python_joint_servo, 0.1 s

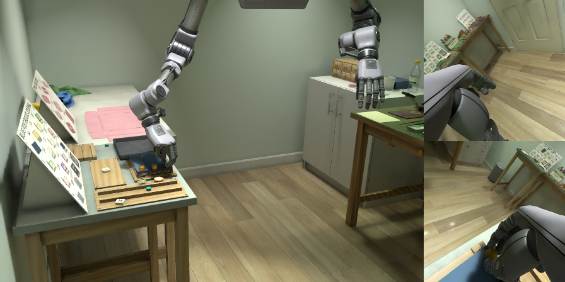R joints -11 23 85 59 -59 -72, 332 -335 43, -2 0 -100, 57 82 -1, 13, tips 15 33 124, 22 61 125, 5 61 124, -12 42 56, -28 39 51. L joints -56 26 143 -1 -51 26, 217 313 266, 0 0 -100, -100 0 0, 96, tips 15 12 123, 26 -105 124, 5 -106 125, -16 -106 122, -40 -102 103. Torso joints 784. Base. Camera 1615 54 595, -93 -16 -33, -17 98 0
right.servo_j([-0.188, 0.397, 1.485, 1.030, -1.035, -1.249])
right.gripper.move(0.013)
right.move_thumb(0.015, 0.033, 0.124)
right.move_index(0.022, 0.061, 0.125)
right.move_middle(0.005, 0.061, 0.124)
right.move_ring(-0.012, 0.042, 0.056)
right.move_little(-0.028, 0.039, 0.051)
left.servo_j([-0.969, 0.448, 2.498, -0.023, -0.889, 0.462])
left.gripper.move(0.096)
left.move_thumb(0.015, 0.012, 0.123)
left.move_index(0.026, -0.105, 0.124)
left.move_middle(0.005, -0.106, 0.125)
left.move_ring(-0.016, -0.106, 0.122)
left.move_little(-0.040, -0.102, 0.103)
torso.move(0.784)
base.move(0.000, 0.000, 0.000)

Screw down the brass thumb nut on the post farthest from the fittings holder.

right.servo_j([-0.313, 0.318, 1.592, 0.740, -0.739, -0.710])
right.gripper.move(0.000)
right.move_thumb(0.017, 0.044, 0.120)
right.move_index(0.022, 0.056, 0.123)
right.move_middle(0.005, 0.057, 0.123)
right.move_little(-0.027, 0.040, 0.051)
left.servo_j([-0.969, 0.449, 2.498, -0.025, -0.888, 0.464])
